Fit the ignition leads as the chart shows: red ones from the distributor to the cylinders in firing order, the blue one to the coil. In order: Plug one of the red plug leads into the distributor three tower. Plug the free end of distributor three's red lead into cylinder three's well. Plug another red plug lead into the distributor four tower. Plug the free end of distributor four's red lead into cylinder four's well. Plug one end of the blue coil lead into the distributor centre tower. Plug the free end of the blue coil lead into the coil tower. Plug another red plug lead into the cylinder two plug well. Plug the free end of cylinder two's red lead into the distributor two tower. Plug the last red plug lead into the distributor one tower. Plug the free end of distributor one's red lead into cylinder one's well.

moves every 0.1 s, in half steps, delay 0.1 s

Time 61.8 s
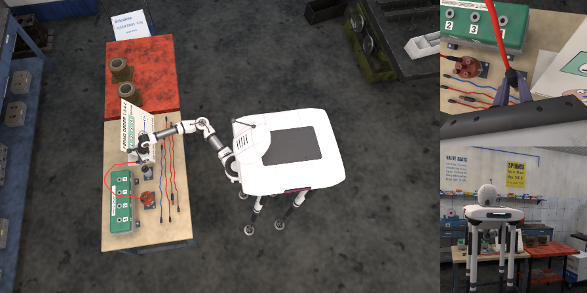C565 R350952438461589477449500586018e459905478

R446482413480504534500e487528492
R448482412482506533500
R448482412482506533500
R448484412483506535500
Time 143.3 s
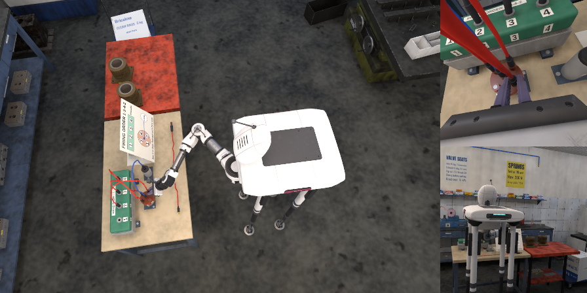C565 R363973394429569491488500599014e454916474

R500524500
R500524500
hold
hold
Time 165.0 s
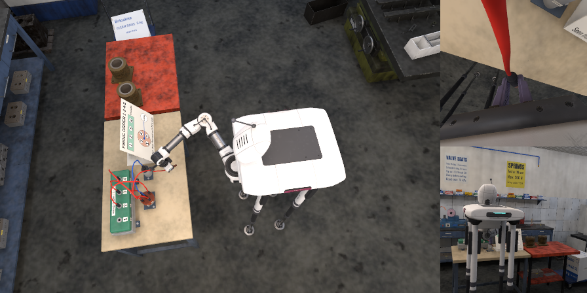C565 R400963430512599511436499577018e464894479

R476480389485526521500e466500478
R469482389487526522500e460500472
R461484392487528522500e455496466
R456486396489528523500
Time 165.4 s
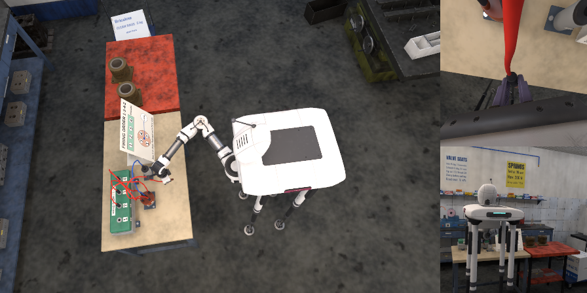C565 R395959407498600499452499588018e457894474

R451486399490528524500
R445486401492528526500
R439488403492528526500e445490439
R437490407494526526500e445484429
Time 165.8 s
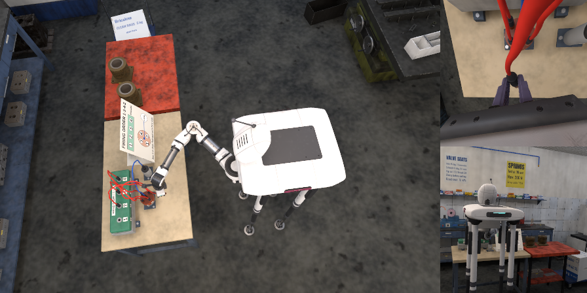C565 R385956385480598494471500596018e446893464

R435488411497526527500
R433486415497528527500
R429484420497528527500
R427484424500528527500e456492409
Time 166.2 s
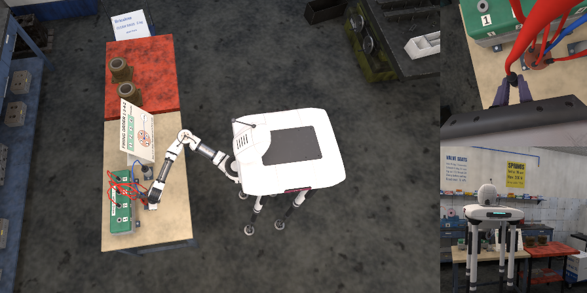C565 R371953365461592497490500600018e434890448

R423482432503528528500e462490407
R418478439503528528500e466494403
R408476456504528526500e474502410
R400474472506526528500e480502411
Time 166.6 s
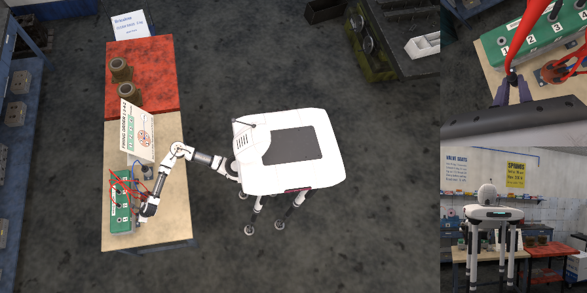C565 R355949350444583506511500599018e425889428

R392476487506526525500e483510416
R390484501507522522500e485520422
R399508514505514514500e489530441
R418530520503506508500
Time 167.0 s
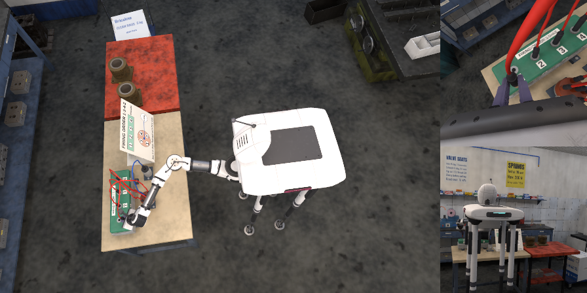C565 R334944345433572520529500596018e421892410

R449536518
R477534512
R493520508
R498508504
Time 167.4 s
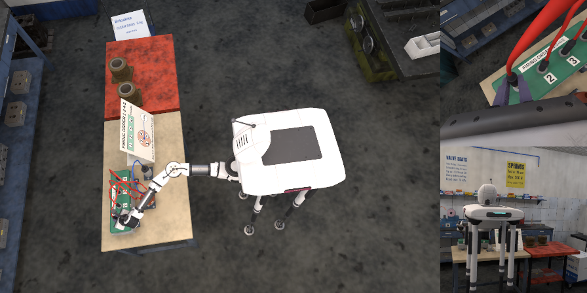C565 R322950348431569523532500595018e420898404

hold
hold
hold
R501502502
R501506502501500502500
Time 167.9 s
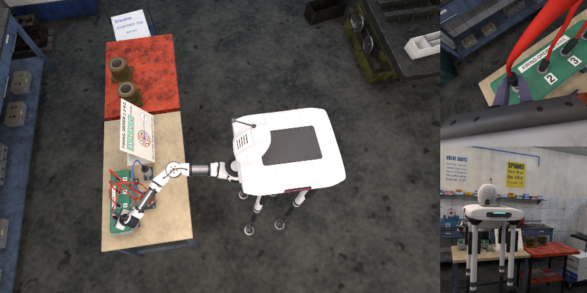C565 R322951349431569523532500595018e420899404

R500510503
R501512502
R500512500
R500512500
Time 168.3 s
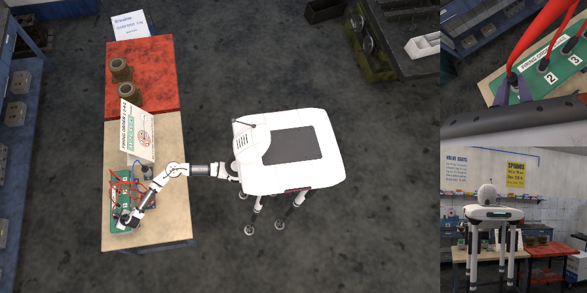C565 R322953349431568523532500595018e420900404

R500512500
R500512500
R500512500
R500514503
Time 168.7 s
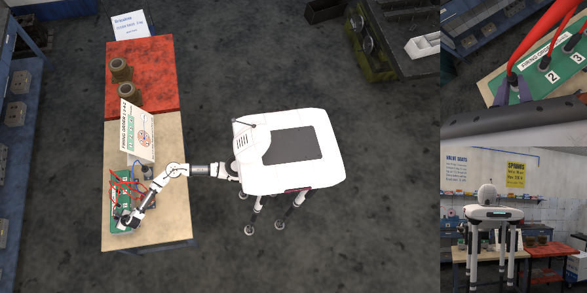C565 R322956349431568523532500595018e420901404

R500514503
R500514503
R500514503
R500516503
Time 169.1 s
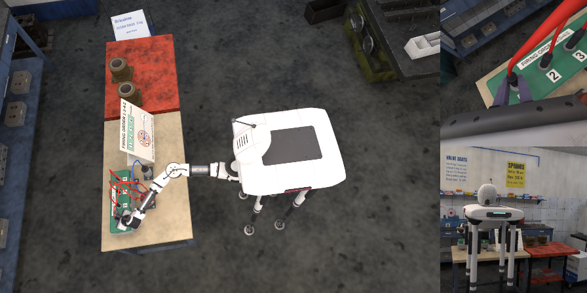C565 R322958349430568523531501595018e419903405

R500518503e499500491
R500518503e500498493
R500516503e499504496
R500520503e499510498
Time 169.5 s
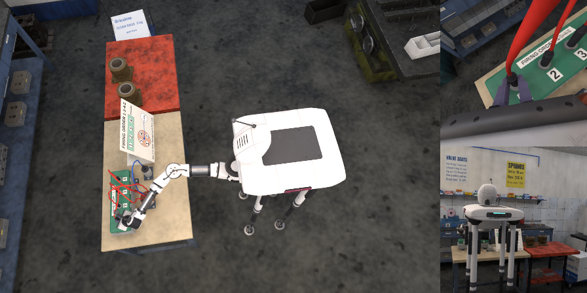C565 R322960349430568523531501595018e419903404

R500524503
R500528503
R500528503
R500526503
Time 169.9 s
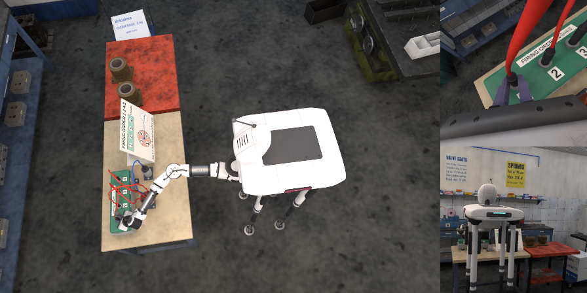C565 R322962349430567523531500595018e419904404

R500526503
R500526503
R500528503
hold
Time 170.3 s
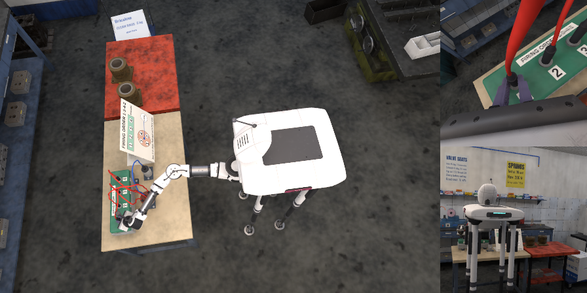C565 R322963349429567523531501595018e419905404

hold
R498516504501500494515
R498506504501500494509
R498502504
hold
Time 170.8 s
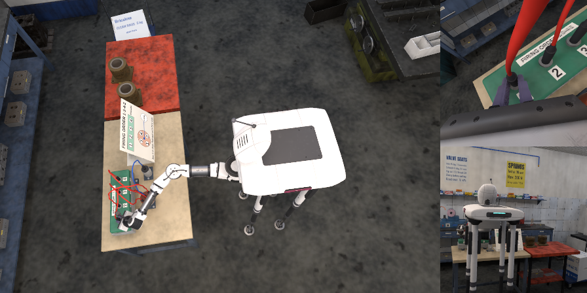C565 R322963349430567523531500595018e419905404

hold
hold
hold
hold
hold
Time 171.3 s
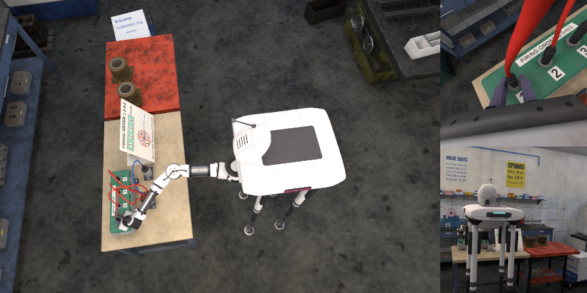C565 R322963349431568523531500595027e419905404

R524476492
R551454485e504458519
R570438481e507444522
R579440482500500500540e509448526
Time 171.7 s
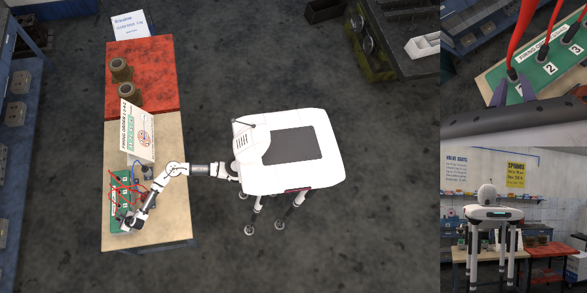C565 R329957347430568523531500595027e420901406

R585446485500500500540e510454527
R591452488502502499540e512456523
R592456490502502499540e513458521
R587460491502500499540e512460516
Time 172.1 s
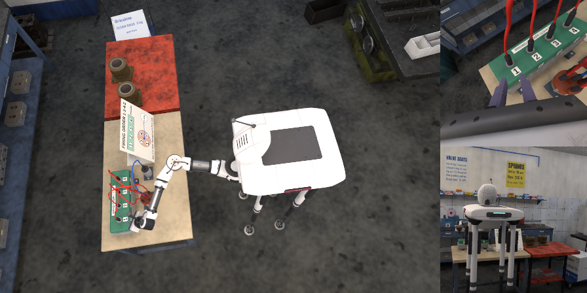C565 R347946344430568523532500595031e422891412

R571468492500500500532e511468512
R554476495
R530486498
hold
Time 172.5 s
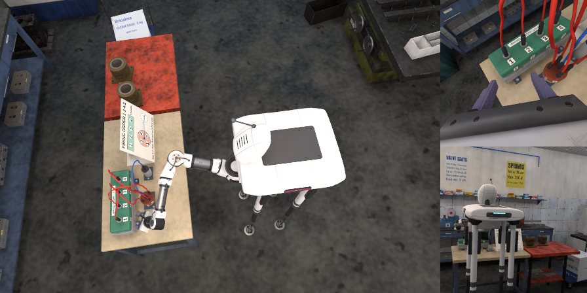C565 R361940342430568523531500595070e424884415

R502500499
hold
hold
hold
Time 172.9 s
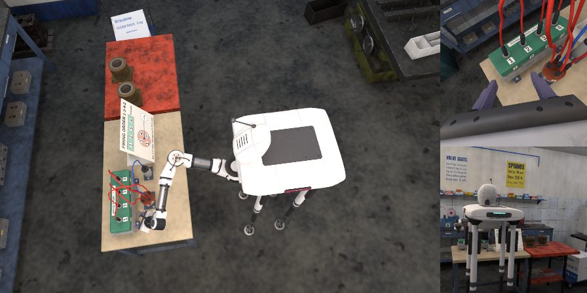C565 R361939342430568523532500595070e424883415

hold
hold
hold
hold
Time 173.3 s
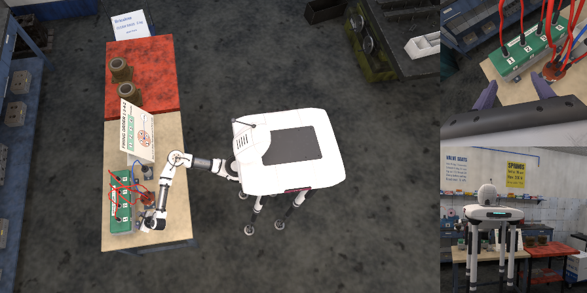C565 R361939342430568523532500595070e424883415

done
